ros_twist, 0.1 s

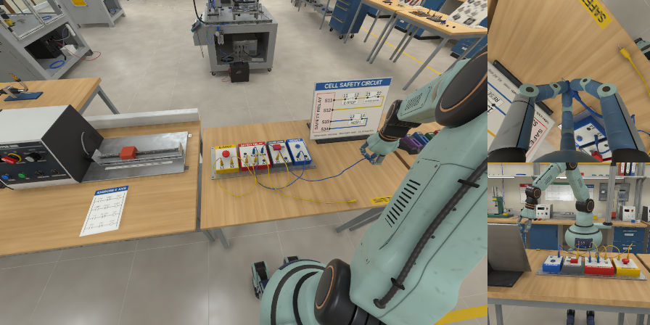R 383 -393 169, 6 -25 -97, -21 94 -26, 8, tips 0 -11 143, 12 4 143, -12 3 143. Base. Camera 45 200 716, 58 -8 -81, -14 -99 0

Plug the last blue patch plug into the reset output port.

twist: {linear: {x: 0.097, y: 0.133, z: 0.014}, angular: {x: 0.50, y: 0.15, z: 0.46}}
gripper: {position: 0.000}
thumb: {thumb_x: 0.000, thumb_y: 0.000, thumb_z: 0.000}
index: {index_x: 0.000, index_y: 0.000, index_z: 0.000}
middle: {middle_x: 0.000, middle_y: 0.000, middle_z: 0.000}
cmd_vel: {linear: {x: 0.000, y: 0.000}, angular: {z: 0.00}}
